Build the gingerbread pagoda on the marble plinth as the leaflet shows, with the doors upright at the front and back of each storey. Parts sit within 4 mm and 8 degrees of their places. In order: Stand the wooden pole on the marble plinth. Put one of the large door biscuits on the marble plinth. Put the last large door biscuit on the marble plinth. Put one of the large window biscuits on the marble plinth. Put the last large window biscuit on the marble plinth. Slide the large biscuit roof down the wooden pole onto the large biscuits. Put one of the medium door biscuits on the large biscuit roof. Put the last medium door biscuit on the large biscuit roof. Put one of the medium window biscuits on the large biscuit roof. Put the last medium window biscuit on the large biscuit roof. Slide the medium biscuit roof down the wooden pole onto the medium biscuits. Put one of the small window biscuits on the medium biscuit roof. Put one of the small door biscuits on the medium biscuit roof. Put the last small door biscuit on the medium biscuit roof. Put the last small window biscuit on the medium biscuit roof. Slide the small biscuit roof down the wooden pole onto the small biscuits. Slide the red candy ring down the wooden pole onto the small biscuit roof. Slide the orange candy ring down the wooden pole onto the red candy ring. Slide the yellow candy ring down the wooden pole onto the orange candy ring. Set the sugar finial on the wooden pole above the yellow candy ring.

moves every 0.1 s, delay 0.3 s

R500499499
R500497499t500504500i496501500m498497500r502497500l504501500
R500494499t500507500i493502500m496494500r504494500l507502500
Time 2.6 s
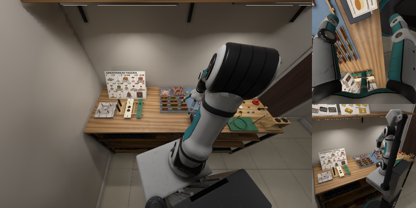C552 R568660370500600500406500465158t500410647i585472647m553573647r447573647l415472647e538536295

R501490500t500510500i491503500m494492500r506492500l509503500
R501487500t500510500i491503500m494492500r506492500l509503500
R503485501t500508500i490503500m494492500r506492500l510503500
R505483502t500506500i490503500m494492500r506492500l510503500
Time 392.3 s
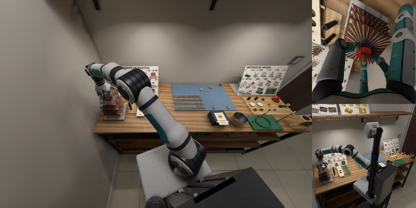C552 R402657386498600503413497549034t500475646i600467640m515520646r485520646l406470644e477567319

R502501499
Rm494493497r506489494
hold
R501499499
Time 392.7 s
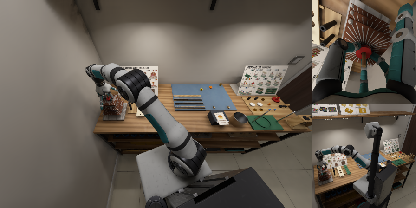C552 R401659386498600503413497549034t500475646i600467640m515520646r485520646l406470644e477568319

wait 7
Rr506490494
Rt500505498m498497499r503495498
Rt500499500m500499500r500500501
Rm500501500r500501500
Rm501501500
Rt500499500r500501500
Rm501501500r499501500
Rt500495500i502500499m503504500r496504500l498499499
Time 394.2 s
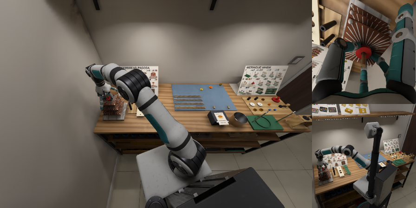C552 R401659386498600503413497549037t500473646i600467640m515521647r484521646l406470644e477568319

Rt500495500i507498494m503504500r497504500l490497493
Ri506498495l490497493
Rt500499500r499502500l491497493
Ri511497491m501501500l489496492
Rl491497493
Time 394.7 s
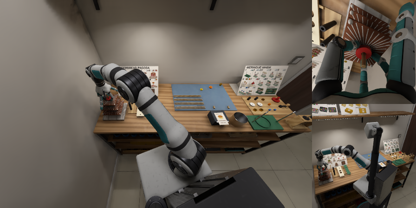C552 R401659386498600503413497549046t500468646i602467638m518525646r482525646l401468640e477568319

Ri509497492l493498494
Ri504499496
Ri502499498
R502492499t500501500m499499500r501499500
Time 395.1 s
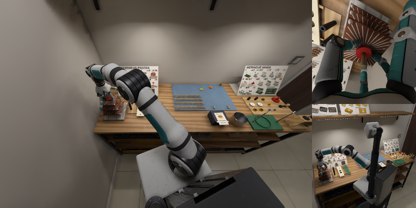C552 R401659386498600503413497549048t500468646i609465633m519526647r481526646l391465632e477568319

R502482499t500505499i501499499m497496499r503497499l502500502
R502472500t500501500i502499498m499499500r501499500l500499500
R502464500t500504499i500501500m498497499r502497499l502500502
R505460501500503501500t500498501i501500499m501501501r499501501l499500499
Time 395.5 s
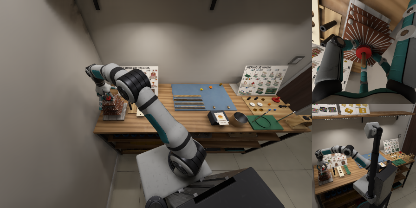C552 R402657386498600503413497549047t500468646i611464631m518526647r481526646l388464629e478567319

R511461504500508501500
R526469512501514501500
R544478521501520501500m501501500l498499498
R555491527501523501500l497499497
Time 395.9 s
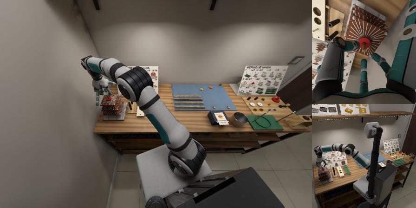C552 R403643386498600503414496551043t500470646i612464630m517524646r482524646l388464630e481563317

R558504529501522501500
R556515529501521501500
R554519529501520501500
R550522527501519501500
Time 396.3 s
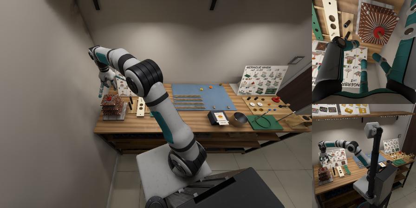C552 R421636396497600506433494574046t500469647i612464630m518525647r482525647l388464630e491555318

R547522525501518501500
R543523523501516500500
R541522522501515500500
R538522521501514500500
